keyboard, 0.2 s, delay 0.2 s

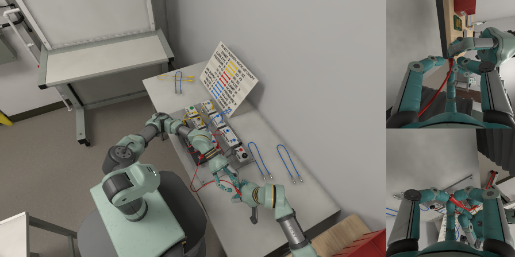R 203 897 282, -26 91 32, -79 -39 48, 10, tips 0 -12 131, 14 7 130, -10 6 131. L 177 874 309, 57 36 -74, 49 -87 -4, 29, tips 0 23 147, 20 -11 147, -19 -11 146. Base. Camera 1044, 0 82 57, 100 0 0

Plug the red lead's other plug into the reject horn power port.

R> x10 L> s1 x1
